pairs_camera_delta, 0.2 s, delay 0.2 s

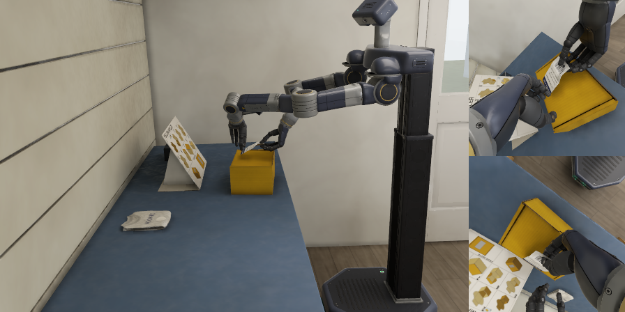R 127 -59 2037, -92 30 24, 36 88 30, 0, tips 15 44 122, 19 54 125, 3 54 124, -12 51 121, -28 53 109. L 34 -44 1957, 5 96 29, -12 29 -95, 36, tips 15 -21 124, 21 -72 126, 4 -73 125, -13 -73 122, -28 -75 110. Base. Camera 728, -4 -96 -29

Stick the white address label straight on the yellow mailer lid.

R: position x=-1 y=+3 z=+1 thumb thumb_x=+0 thumb_y=+18 thumb_z=-9 index index_x=+0 index_y=-14 index_z=-6 middle middle_x=+1 middle_y=-7 middle_z=-4 ring ring_x=+0 ring_y=+1 ring_z=+0 little little_x=+0 little_y=+0 little_z=+0 | L: position x=+1 y=-1 z=+7 grip=-1 thumb thumb_x=+0 thumb_y=+0 thumb_z=+1 index index_x=+0 index_y=+0 index_z=+0 middle middle_x=+0 middle_y=+0 middle_z=+0 ring ring_x=+0 ring_y=+0 ring_z=+0 little little_x=+0 little_y=+0 little_z=+0
